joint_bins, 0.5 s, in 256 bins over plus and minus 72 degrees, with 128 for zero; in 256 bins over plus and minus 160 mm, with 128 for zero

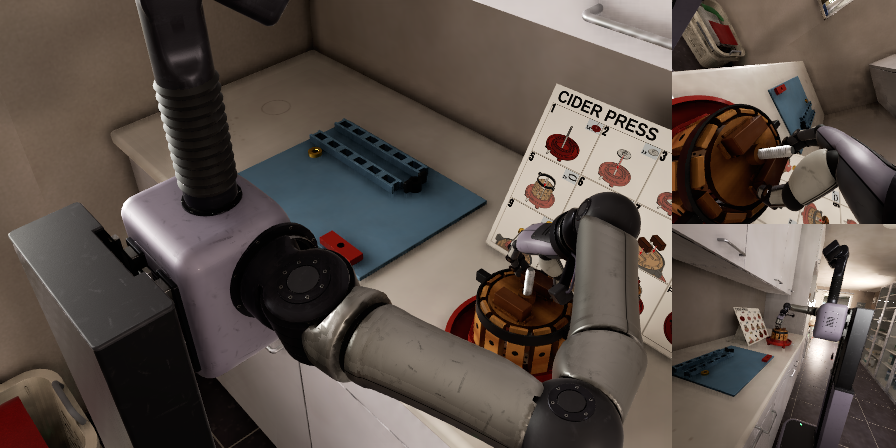R joints 105 83 77 117 -60 -61 -68, 418 -196 155, 24 1 -97, -1 100 1, 46, tips 13 10 104, 20 68 105, 5 68 105, -9 36 47. Torso joints 846. Base. Camera -233 -623 868, 46 63 -63, 77 -63 -7

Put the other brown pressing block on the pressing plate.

127 116 126 111 139 115 132 97 128 128 128 128 128 128 128 128 128 128 128 128 128 128 128 128
